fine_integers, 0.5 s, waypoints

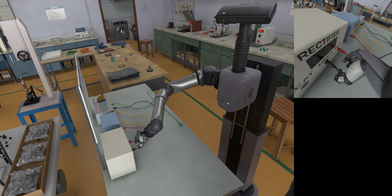R 604 -187 874, 51 7 -86, -10 -98 -14, 14, tips 13 21 91, 14 58 92, 6 36 58, -8 35 51. Base. Camera 872 524 1606, -40 -77 -49, -86 51 -10
60442,-18712,87391,-29163,2071,-7963,1358,1333,2095,9058,1409,5808,9156,575,3618,5813,-823,3537,5068,0,0,0

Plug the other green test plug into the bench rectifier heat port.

44453,-23045,88765,-27055,-7711,-7334,1456,1419,2113,9046,1409,5720,9144,525,3629,6156,-822,3419,5529,10,-12,-1
